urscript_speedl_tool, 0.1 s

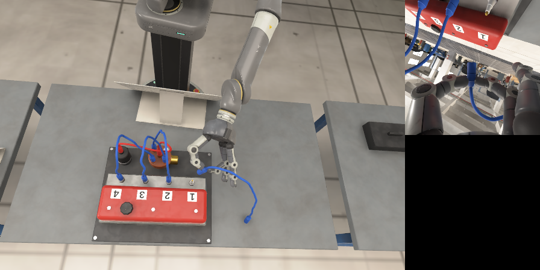R 95 788 240, -33 41 -85, 92 36 -18, 11, tips 0 -20 157, 30 94 176, 0 14 160, -30 99 175. Base. Camera 1055, 10 90 42, 99 -11 0

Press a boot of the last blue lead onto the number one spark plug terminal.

speedl(in_tool([-0.144, -0.039, -0.109, -0.11, -0.31, -0.18]), a=5)
rq_move(255)
set_thumb([0.000, 0.000, 0.000])
set_index([0.000, 0.000, 0.000])
set_middle([0.000, 0.000, 0.000])
set_ring([0.000, 0.000, 0.000])
set_base([0.000, 0.000, 0.00])
